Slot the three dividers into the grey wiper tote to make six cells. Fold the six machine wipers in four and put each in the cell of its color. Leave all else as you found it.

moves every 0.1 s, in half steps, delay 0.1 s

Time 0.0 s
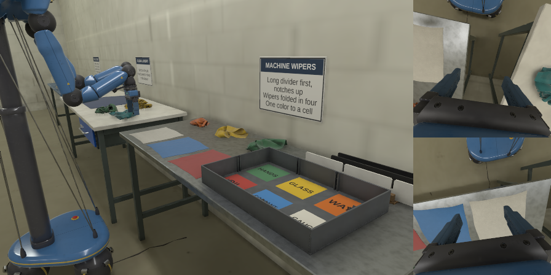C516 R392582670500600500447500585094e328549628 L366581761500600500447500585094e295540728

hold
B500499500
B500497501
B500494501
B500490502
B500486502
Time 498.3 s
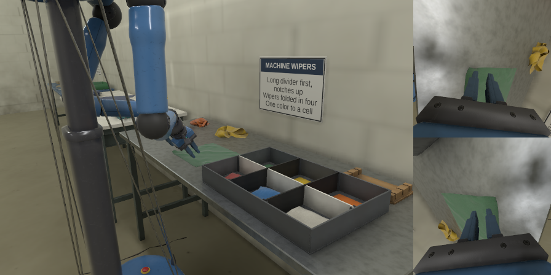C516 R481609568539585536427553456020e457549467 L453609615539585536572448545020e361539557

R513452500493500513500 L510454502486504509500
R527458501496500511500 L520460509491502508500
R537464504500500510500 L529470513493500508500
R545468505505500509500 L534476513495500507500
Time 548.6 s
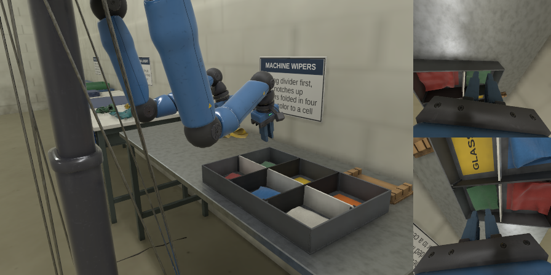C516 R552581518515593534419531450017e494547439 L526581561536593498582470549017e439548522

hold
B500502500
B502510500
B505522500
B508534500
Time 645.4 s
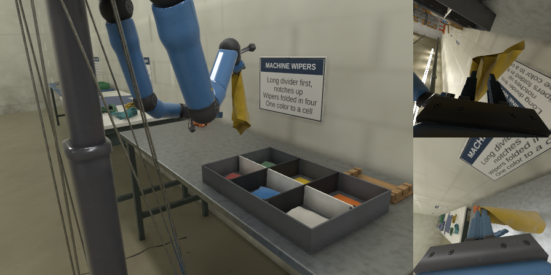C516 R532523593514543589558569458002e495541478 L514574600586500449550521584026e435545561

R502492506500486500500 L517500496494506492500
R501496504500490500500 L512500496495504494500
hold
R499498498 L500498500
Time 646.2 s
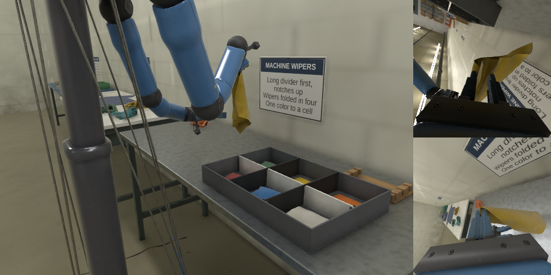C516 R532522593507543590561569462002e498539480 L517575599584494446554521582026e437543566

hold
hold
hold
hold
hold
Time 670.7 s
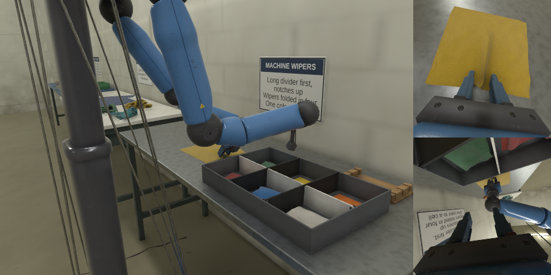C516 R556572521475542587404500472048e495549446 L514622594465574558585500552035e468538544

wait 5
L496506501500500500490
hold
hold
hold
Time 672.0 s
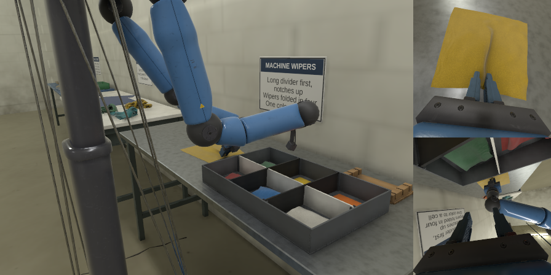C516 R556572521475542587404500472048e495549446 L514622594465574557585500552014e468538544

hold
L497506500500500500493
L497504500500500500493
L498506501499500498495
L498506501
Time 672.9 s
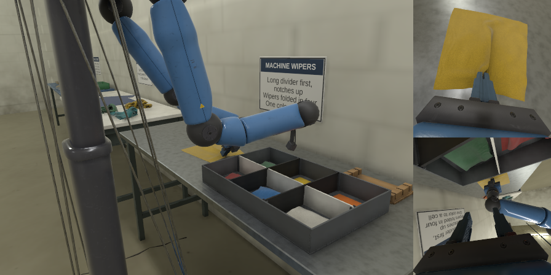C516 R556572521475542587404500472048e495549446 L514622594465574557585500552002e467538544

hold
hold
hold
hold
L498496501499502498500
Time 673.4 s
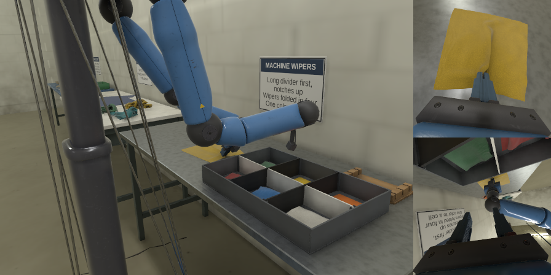C516 R556572521475542587404500472048e495549446 L514622594465574557585500552002e468538544

L500486500
R498500501 L500470500499504496500
R497500500 L502458499499506493500
R493500498 L500448497498506491500
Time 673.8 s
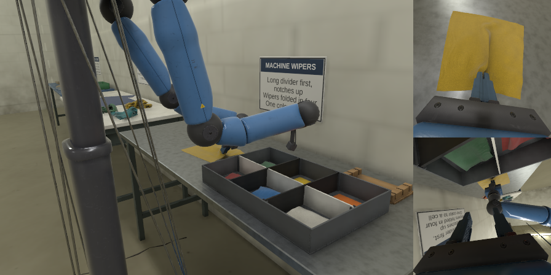C516 R556572521474542587404499472048e495549446 L514616594469576557587498550002e460542542

R490498498 L502440496498508491500
R486498499502500499500 L502436496498510488500
R480500498 L503436495497510487500
R479500496 L502436493497510487500
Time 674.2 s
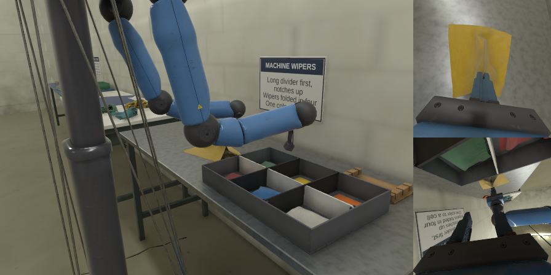C516 R554572521475542587404500472048e493549445 L515604593479579558589492544002e452545540

R477500498 L502436493497510487500
R477500498 L502436493499510486500
R476500499501500502500 L502436493499510486500
R476500502503500500500 L502436490497510487500
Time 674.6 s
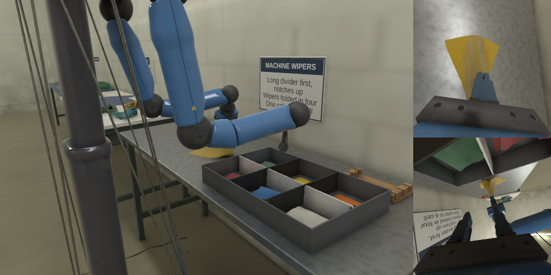C516 R549572520475542587404500472048e489550444 L515590591492582557591483538002e444548538

R479500506 L504436489497510487500
R483502517503500500500 L507438489496512485500
R485502525504502502500 L508438488496512485500
R484502531504502502500 L509438485496512485500
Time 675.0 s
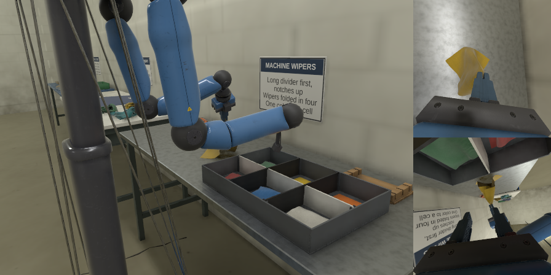C516 R545572523475540588404500472048e485550443 L516575588506584554592474530002e439549537

R487502534504502502500 L510436484496512485500
R486502537506502501500 L510436484496512485500
R488502536506502501500 L510438484496512485500
R490502532 L509446485496512485500
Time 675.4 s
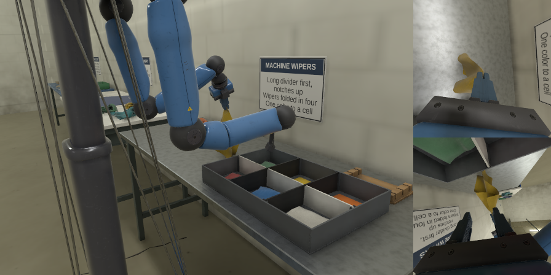C516 R541573532476536590403500474048e484551443 L519560584522584550590463522002e438549537

R490502526503502500500 L508456488496510488500
R492500519 L505468491498506491500
R494500512 L503476495499504496500
R498500507501500502500 L502488496499502498500
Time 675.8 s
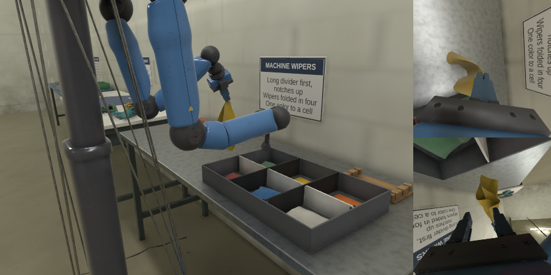C516 R539573536477535591403501475048e484550443 L520552582530583547589458518002e439549537

hold
L500500500
hold
hold
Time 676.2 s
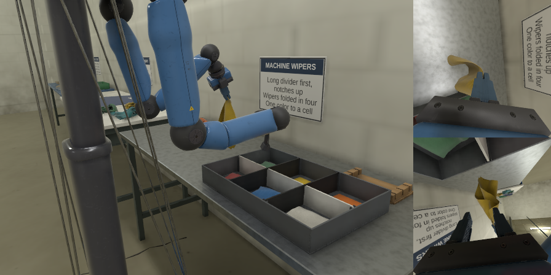C516 R540573537476534591403500475048e484550444 L520551582530583546589458518002e440549537

hold
hold
hold
hold
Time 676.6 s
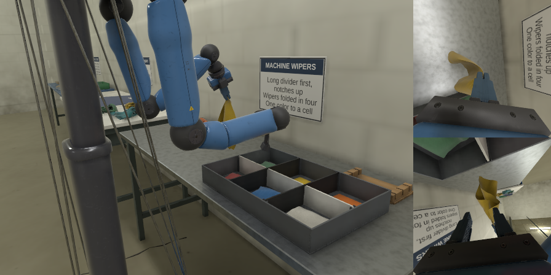C516 R539573537476534591403500475048e484550444 L520551582530583546589458518002e440549537

hold
hold
hold
hold
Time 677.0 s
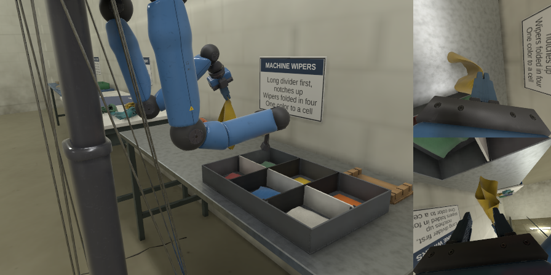C516 R539573537476534591403500475048e484550444 L520551582530583546589458518002e440549537

hold
hold
hold
hold
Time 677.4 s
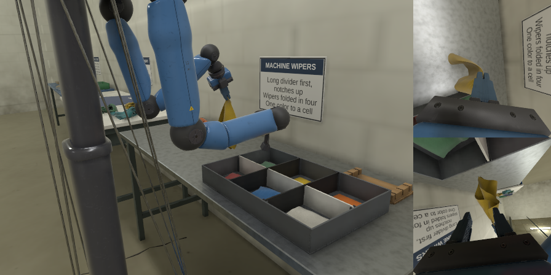C516 R539573537476534591403500475048e484550444 L520551582530583546589458518002e440549537

hold
hold
hold
hold
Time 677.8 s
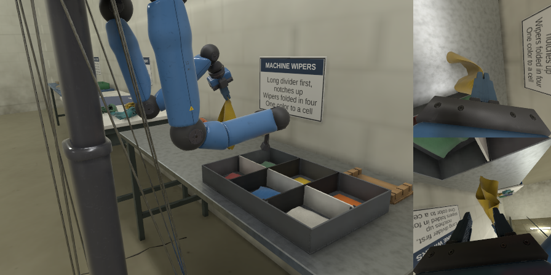C516 R539573537476534591403500475048e484550444 L520551582530583546589458518002e440549537

hold
hold
hold
hold
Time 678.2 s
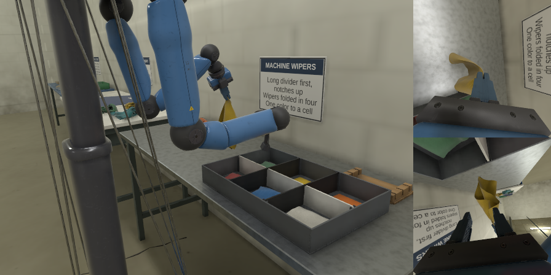C516 R539573537476534591403500475048e484550444 L520551582530583546589458518002e440549537

hold
hold
hold
hold
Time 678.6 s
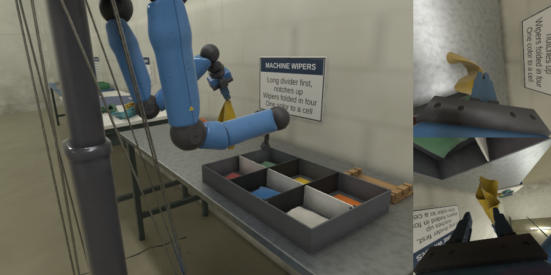C516 R539573537476534591403500475048e484550444 L520551582530583546589458518002e440549537

hold
hold
hold
hold
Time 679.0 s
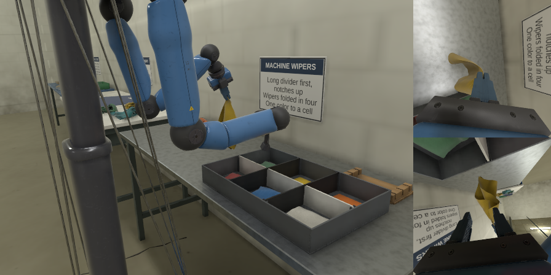C516 R539573537476534591403500475048e484550444 L520551582530583546589458518002e440549537

hold
hold
hold
hold
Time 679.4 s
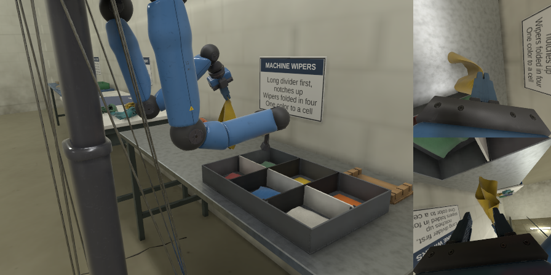C516 R539573537476534591403500475048e484550444 L520551582530583546589458518002e440549537

hold
hold
hold
hold
hold
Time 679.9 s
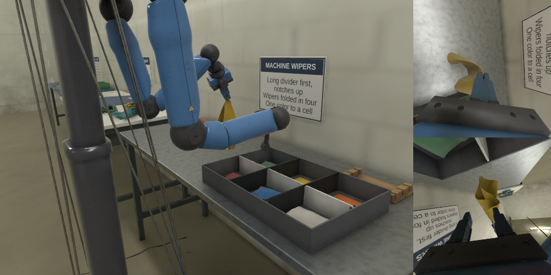C516 R539573537476534591403500475048e484550444 L520551582530583546589458518002e440549537

hold
hold
L500498500500498497500
R500500500500502500500 L500498500499492496500
L500498500495488494500
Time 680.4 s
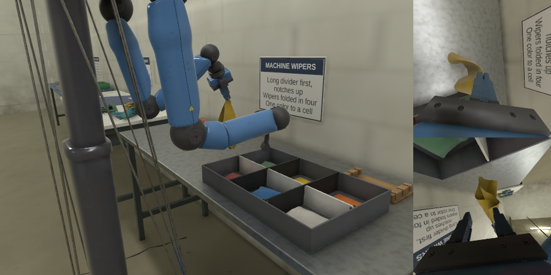C516 R540573537477534591403500475048e484550443 L520551582531583547588457519002e439549537

R497498500500502500500 L501498502494484492500
R496498501500502500500 L503496503494480492500
R496500501500504500500 L503496503492476491500
L501496502491474489500
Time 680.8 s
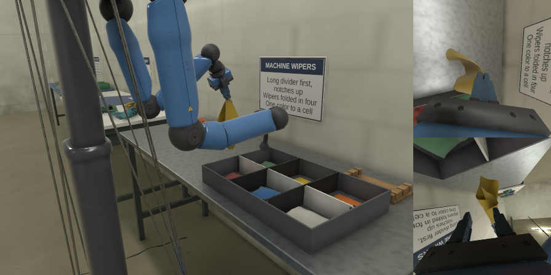C516 R539573537478534591403500477048e482551443 L521551583529583547582453533002e441549538

R498498501500504500500 L501496502491474489500
L503496503491476489500
R496500501500502500500 L503498503493476488500
R496500501500504500500 L501498502493474488500
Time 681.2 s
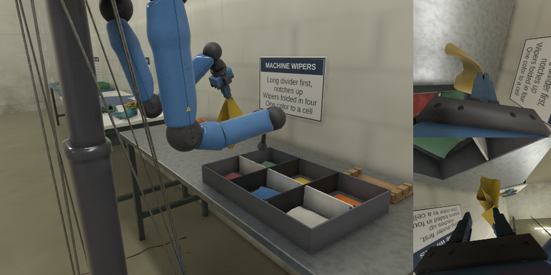C516 R539573537481534592402500479048e481551442 L521550583527584547569449551002e443548538

L501496502491474489500
R497500500500502500500 L501494502491474489500
R496500501502504499500 L501496502491474489500
L501498502491476489500
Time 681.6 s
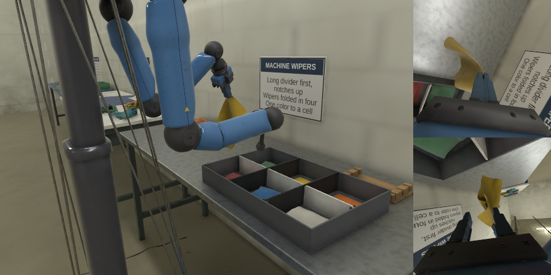C516 R538573537483534592402500482048e479551441 L521549584525585547553448567002e445547539

R498498501500504500500 L503496503491476489500
R498498501 L503496503491474489500
R496500501500502500500 L501496502492474491500
R497500500500504500500 L501496502492474491500
